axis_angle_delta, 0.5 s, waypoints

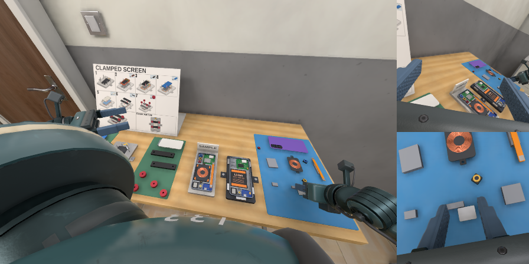R 490 -150 36, 52 23 -82, 41 -91 0, 40. L 258 431 250, 87 -49 -7, -48 -86 17, 110. Base. Camera 98 45 512, 61 40 -68, 55 -84 0

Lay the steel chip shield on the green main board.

right position: 0.1 -0.2 -1.4; rotation: 0.18 -0.28 -0.94 0.3; gripper: 3.7
left position: 0.0 0.0 0.0
base: 0.0 0.0 0.0
